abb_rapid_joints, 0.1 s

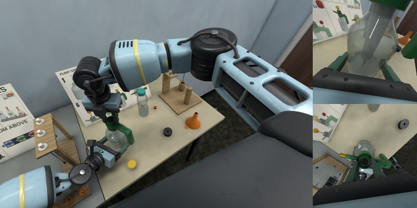R joints 113 9 -101 83 -85 81 100, 495 1 965, 0 -1 -100, -47 -88 1, 35. L joints 80 31 -113 96 -47 -28 -62, 494 4 804, 59 -72 -36, -77 -64 1, 91. Torso joints 466. Base. Head -24 47. Camera 147 -33 1384, 62 -28 -74, -41 -91 0
T_ROB_R: MoveAbsJ [112.7,9.3,-101.1,82.6,-85.1,80.6,100.4], vmax, fine, tool0;
T_ROB_R: g_MoveTo 34.7;
T_ROB_L: MoveAbsJ [80.4,30.9,-112.6,95.9,-46.9,-27.8,-62.4], vmax, fine, tool0;
T_ROB_L: g_MoveTo 91.1;
Set_torso [466.2];
Set_base [0.0,0.0,0.0];
Set_head [-24.2,47.5];

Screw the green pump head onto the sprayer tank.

T_ROB_R: MoveAbsJ [112.6,9.7,-101.1,82.9,-85.4,80.1,102.4], vmax, fine, tool0;
T_ROB_R: g_MoveTo 25.2;
T_ROB_L: MoveAbsJ [80.5,30.7,-112.9,96.2,-46.0,-28.9,-63.1], vmax, fine, tool0;
T_ROB_L: g_MoveTo 84.5;
Set_head [-24.1,47.5];
